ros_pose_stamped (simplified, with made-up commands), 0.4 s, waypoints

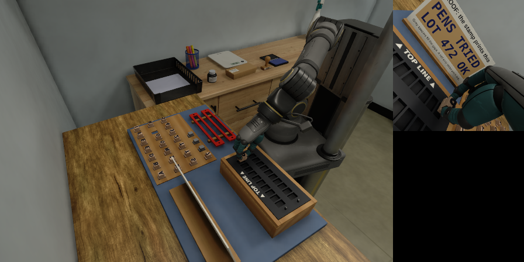R 376 244 113, 11 -11 -99, 97 23 8, 1, tips 18 26 104, 18 51 105, 4 28 69. Base. Camera 601 609 550, -19 -73 -65, -96 27 -1
pose: {position: {x: 0.3763, y: 0.2439, z: 0.1132}, orientation: {x: 0.621, y: 0.780, z: -0.011, w: 0.076}}
gripper: {position: 0.0007}
thumb: {thumb_x: 0.0177, thumb_y: 0.0263, thumb_z: 0.1042}
index: {index_x: 0.0180, index_y: 0.0510, index_z: 0.1052}
middle: {middle_x: 0.0045, middle_y: 0.0281, middle_z: 0.0691}
base: {forward: 0.0000, left: 0.0000, turn_left: 0.000}

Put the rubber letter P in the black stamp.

pose: {position: {x: 0.3763, y: 0.2430, z: 0.1090}, orientation: {x: 0.620, y: 0.781, z: -0.011, w: 0.076}}
gripper: {position: 0.0000}
thumb: {thumb_x: 0.0178, thumb_y: 0.0312, thumb_z: 0.1028}
index: {index_x: 0.0177, index_y: 0.0465, index_z: 0.1037}
middle: {middle_x: 0.0045, middle_y: 0.0282, middle_z: 0.0691}
base: {forward: 0.0003, left: 0.0002, turn_left: 0.000}
